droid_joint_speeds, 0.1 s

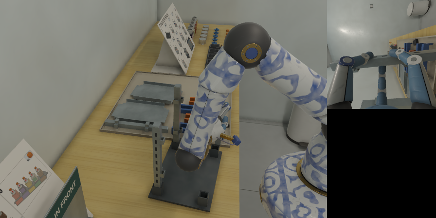R joints -8 47 3 120 -65 98 24, 365 -171 194, -28 -96 -1, 56 -16 -82, 34, tips 0 -30 147, 30 11 148, -10 8 142. Torso joints 589. Base. Camera 382 678 749, 16 -82 -55, -98 -19 0

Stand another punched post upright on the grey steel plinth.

[-0.07, -0.02, 0.06, -0.05, 0.07, -0.02, 0.05, 0.87, 0.000, 0.000, 0.000, 0.000, 0.000, 0.000, 0.000, 0.000, 0.000, 0.000, 0.000, 0.000, 0.00]
